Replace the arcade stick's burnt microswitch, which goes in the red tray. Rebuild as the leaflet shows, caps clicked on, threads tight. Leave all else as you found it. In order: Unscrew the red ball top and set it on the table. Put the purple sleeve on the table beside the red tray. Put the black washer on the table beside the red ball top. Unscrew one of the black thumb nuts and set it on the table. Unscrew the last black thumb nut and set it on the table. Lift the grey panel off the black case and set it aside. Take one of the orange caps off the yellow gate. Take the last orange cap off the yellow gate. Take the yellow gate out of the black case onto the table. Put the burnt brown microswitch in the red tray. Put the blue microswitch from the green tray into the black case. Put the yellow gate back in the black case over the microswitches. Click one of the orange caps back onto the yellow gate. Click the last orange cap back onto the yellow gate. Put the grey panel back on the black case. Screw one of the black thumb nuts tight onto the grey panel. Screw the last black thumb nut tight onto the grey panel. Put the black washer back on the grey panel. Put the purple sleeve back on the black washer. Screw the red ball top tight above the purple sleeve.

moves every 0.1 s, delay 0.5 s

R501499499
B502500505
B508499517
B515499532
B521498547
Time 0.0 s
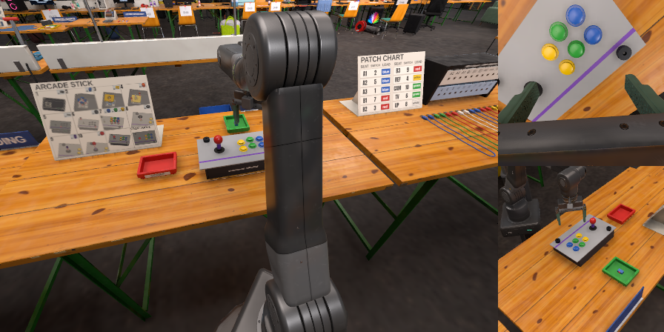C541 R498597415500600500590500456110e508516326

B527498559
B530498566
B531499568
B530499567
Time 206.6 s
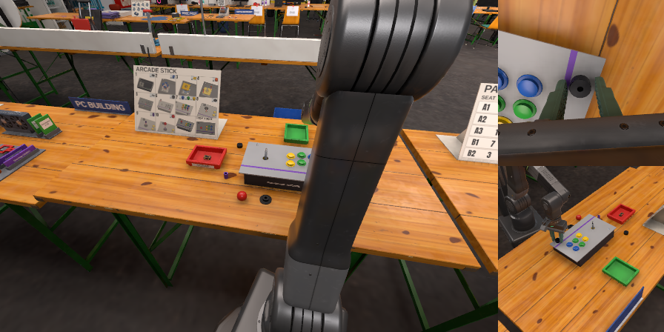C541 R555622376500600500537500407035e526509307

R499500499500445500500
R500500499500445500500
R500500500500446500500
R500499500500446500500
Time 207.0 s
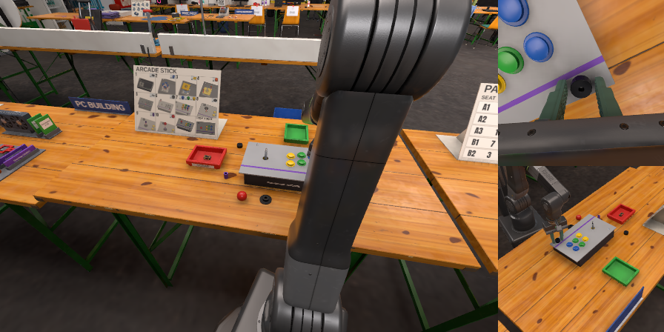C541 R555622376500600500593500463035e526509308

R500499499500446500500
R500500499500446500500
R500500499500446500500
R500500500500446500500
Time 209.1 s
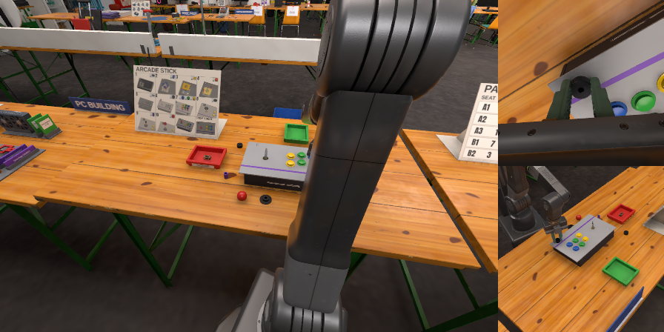C541 R555622376500600500428500569023e526509308

R500499499500554500500
R500499499500554500500
R500499499500554500500
R500499498500555500500
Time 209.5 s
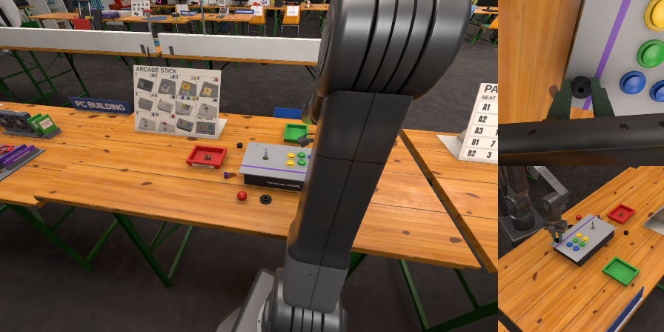C541 R555623376500600500501500600023e526509308

R500499498500555500500
R500499498500554500500
R499499498500554500500
R499499498500554500500
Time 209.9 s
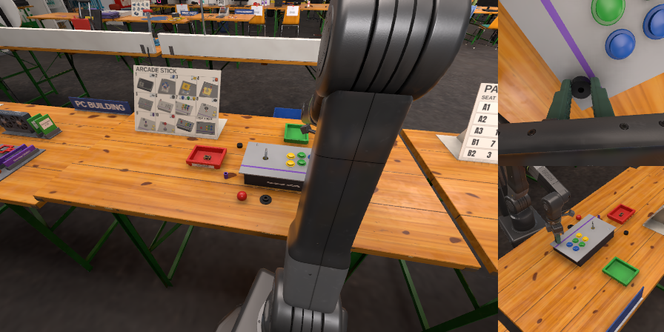C541 R555623377500600500574500567023e526509308

R499499498500554500500
R499499498500554500500
R499499498500554500500
R499499498500554501500
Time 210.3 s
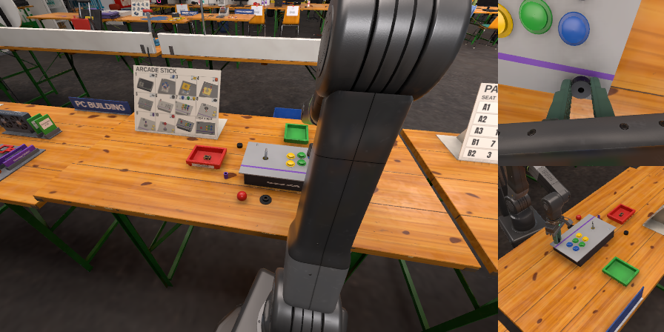C541 R555623377500600500600500491023e526509308

R499499498500554501500
R499499499500554500500
R499499499500555500500
R499499499500555501500
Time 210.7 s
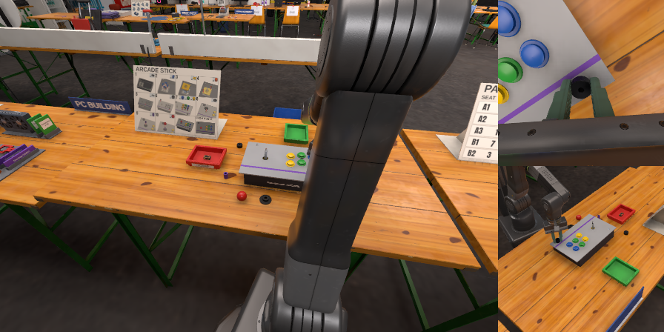C541 R555623376500600500561500421023e526509308

R499499499500554501500
R499499499500550500515
R499499499500533500512
R499499499500514500500
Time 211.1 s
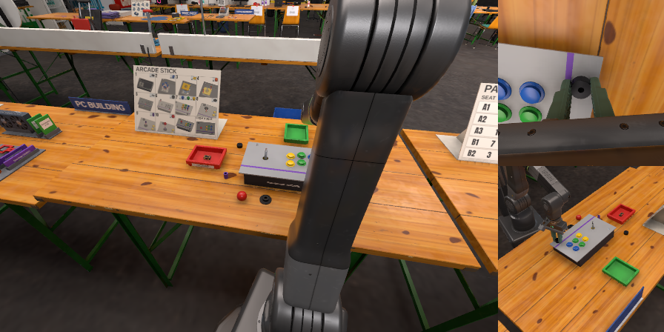C541 R555623376500600500483500401023e526509308

hold
hold
hold
hold
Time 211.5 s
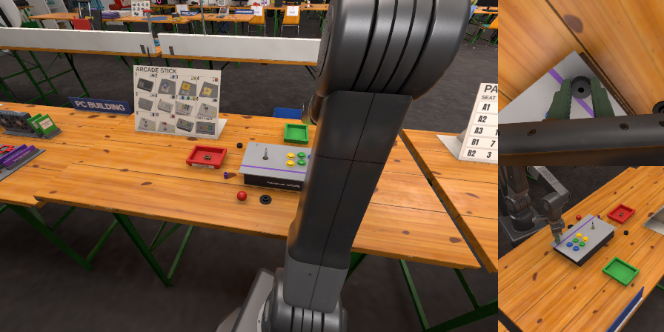C541 R555623376500600500425500434023e526509308

hold
R500500500500478500500
R500500500500455500500
R500500499500446500500
R500499499500446500500
R500499499500446500500
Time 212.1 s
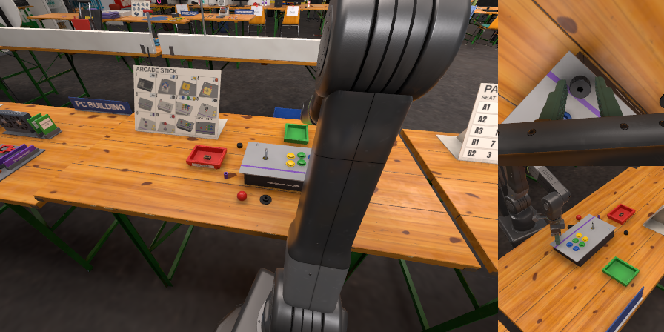C541 R555623376500600500423500437035e526509308

R500499499500446500500
R500500499500446500500
R500500500500446500500
R500500500500446500500
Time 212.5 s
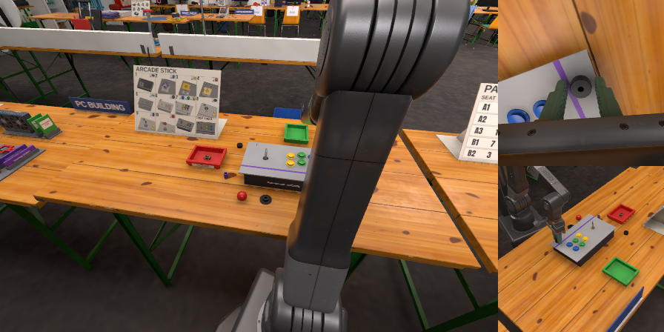C541 R555623376500600500476500403035e526509308

R500499499500446500500
R500499499500446500500
R500500499500446500500
R500500500500446500500
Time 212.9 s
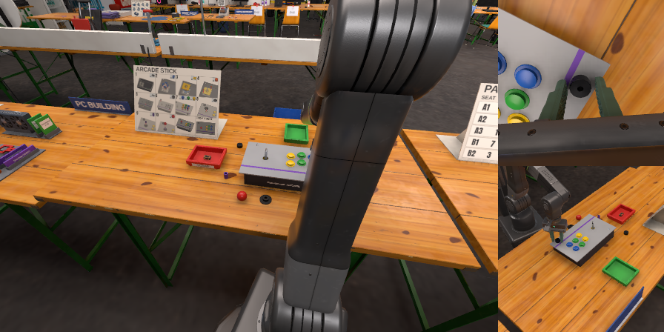C541 R555623376500600500555500416035e526509308

R500500500500446500500
R500499499500445500500
R500499499500445500500
R500499499500446499500
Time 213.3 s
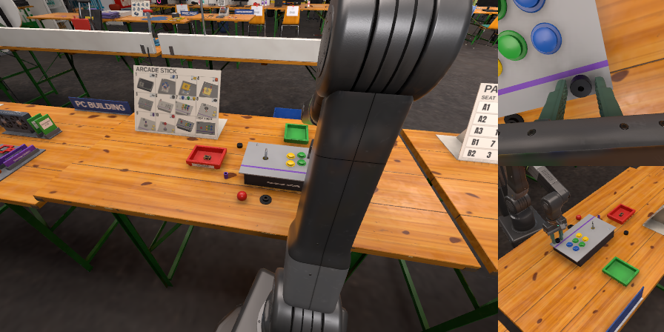C541 R555623376500600500599500483035e526509308

R499500499500446499500
R499500499500446500500
R500500499500446500500
R500499500500446500500
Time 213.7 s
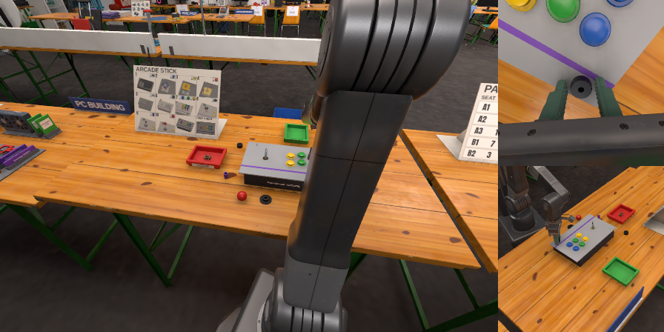C541 R555623376499600500579500562035e526509308

R500499500500446500500
R500500499500446500500
R500500499500450500480
R500499499501467500500
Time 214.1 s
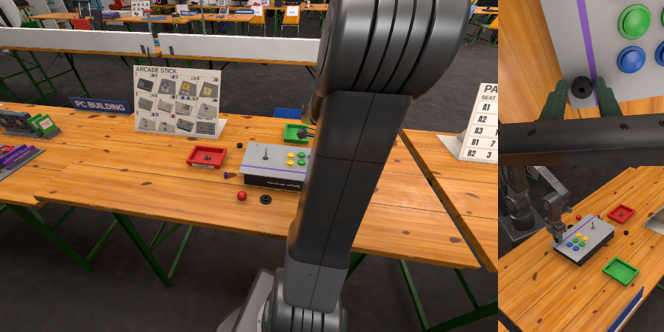C541 R555623376500600500509500600035e526509308

R500499499501486500500
hold
hold
R500500500500500500500
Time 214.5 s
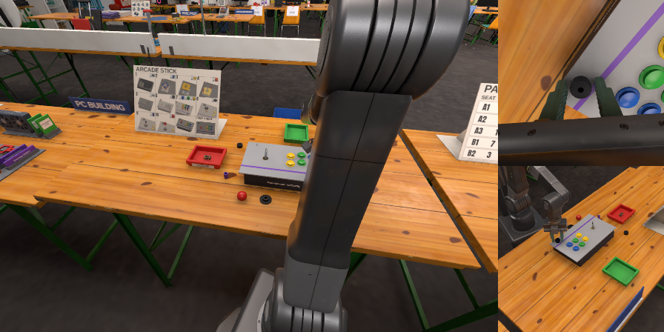C541 R555623376500600500433500575035e526509308

hold
hold
R500500500500523501500
R500500500500546501500
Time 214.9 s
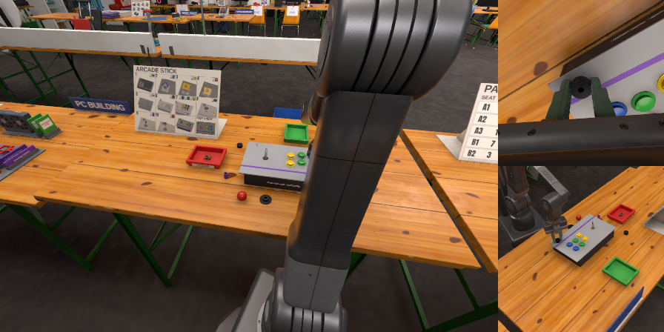C541 R555623376500600500419500559024e526509308

R500500499500553500500
R500500499500554500500
R500500499500554500500
R500500499500554500500
R500500499500554500500
R500500499500554500500
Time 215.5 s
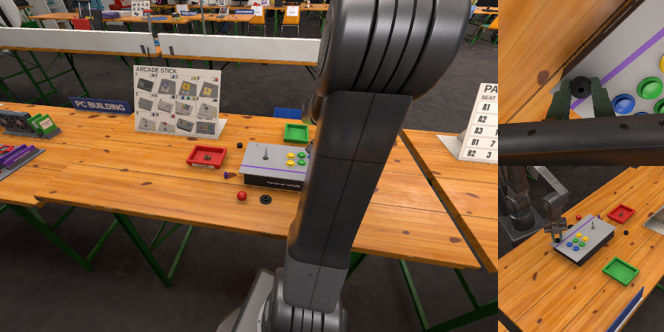C541 R555623376500600500452500588024e526509308

R500500499500554500500
R500500498500555500500
R500500498500555500500
R500500498500554500500
